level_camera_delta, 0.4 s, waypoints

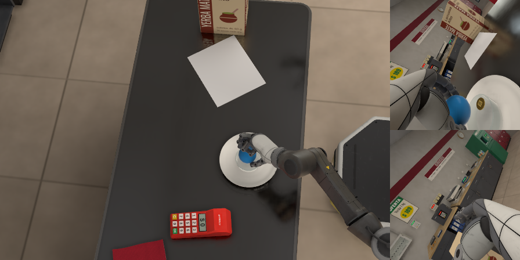R 273 1422 1311, -90 4 -44, -43 12 89, 104, tips 9 -10 133, 25 112 135, 7 113 135, -11 113 131. L 56 1782 720, -50 87 0, 48 28 -83, 54, tips 13 -15 134, 26 -85 136, 7 -85 135, -11 -47 60. Camera 1872, -6 91 41, 100 7 0

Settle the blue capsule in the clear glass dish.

R500500500500500500500 L498500501500500500485t500488498i499506499m500506499r500500500
